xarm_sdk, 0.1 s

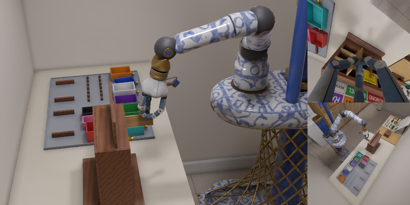R 519 308 1034, 26 0 -96, -2 100 -1, 0, tips 0 -11 146, 6 4 144, -5 4 145. Base. Camera 634 1663 1871, -9 -86 -50, -99 12 -3
arm.set_servo_cartesian([518.8, 308.4, 1033.6, -179.5, 15.4, -179.0])
arm.set_gripper_position(1)
arm.move_thumb(0.0, -10.9, 145.6)
arm.move_index(5.9, 4.3, 144.1)
arm.move_middle(-4.5, 4.1, 145.0)
base.move(0.0, 0.0, 0.0)

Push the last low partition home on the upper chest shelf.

arm.set_servo_cartesian([524.0, 308.9, 1033.4, -179.6, 15.4, -179.0])
arm.set_gripper_position(103)
arm.move_thumb(0.0, 10.1, 132.6)
arm.move_index(-16.0, -9.7, 126.4)
arm.move_middle(18.3, -11.0, 125.3)
base.move(-0.1, 0.1, 0.0)
